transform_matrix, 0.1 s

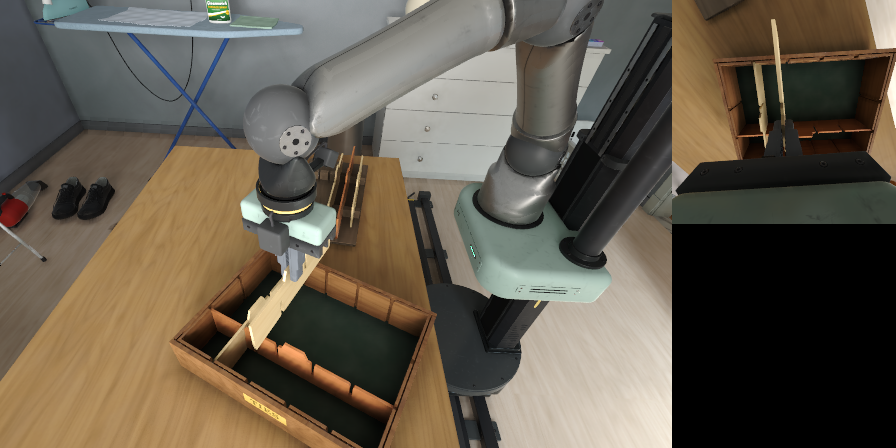R 520 344 162, -1 -1 -100, -91 41 0, 3. Camera 467 672 547, -1 -75 -67, -100 -2 5
matrix: -0.411 -0.912 -0.005 0.520 -0.912 0.411 -0.007 0.344 0.008 0.002 -1.000 0.162; gripper: 0.003

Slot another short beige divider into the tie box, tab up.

matrix: -0.435 -0.901 -0.005 0.522 -0.901 0.435 0.004 0.371 -0.001 0.006 -1.000 0.157; gripper: 0.000
